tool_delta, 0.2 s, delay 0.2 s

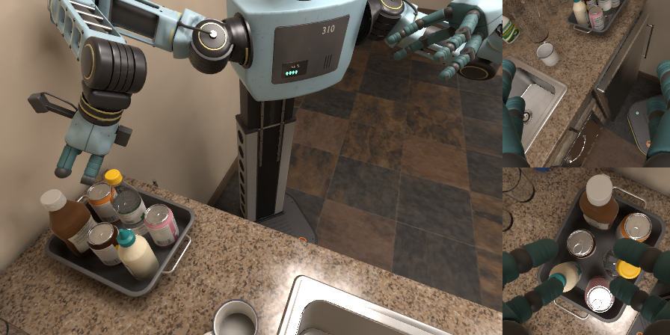R -305 391 347, -52 84 -11, -9 8 99, 38, tips 19 -27 112, 19 27 111, -19 27 111, -19 -27 111. L 296 245 489, -80 54 -26, -15 23 96, 112, tips 19 66 131, 19 -66 131, -19 -66 131, -19 66 131. Camera 1608, 0 74 67, 100 0 0

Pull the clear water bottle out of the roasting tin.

R452545531476489528501t500500500i500501500m500501500r500499500 L500500500
